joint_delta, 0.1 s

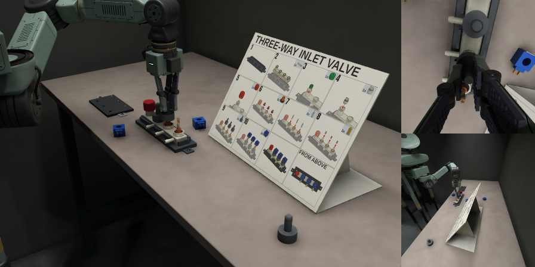R joints -63 112 75 121 64 91 -161, 605 -23 952, -1 0 -100, 99 16 -1, 12. Torso joints 620. Base. Camera 84 -993 1391, 49 76 -44, 83 -55 -2

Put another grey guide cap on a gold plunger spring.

R500493516510514487496488 B500500500
